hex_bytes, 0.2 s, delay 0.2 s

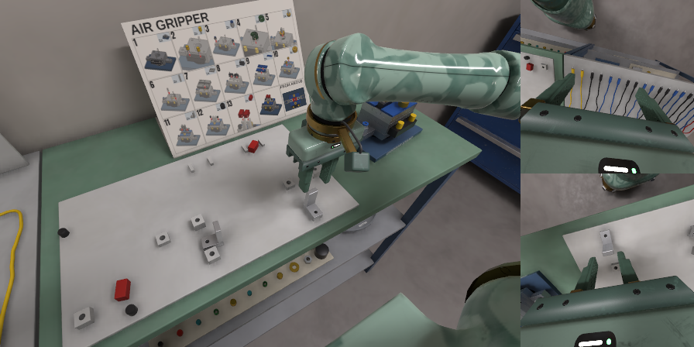R 101 365 304, 0 100 0, -89 0 -46, 37. L -447 195 -116, 0 100 0, -88 0 -48, 110. Base. Head -29 49. Camera 1317, 0 75 66, 100 0 0

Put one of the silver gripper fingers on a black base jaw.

800800800800800800AAC800800800800800800000800800800800800
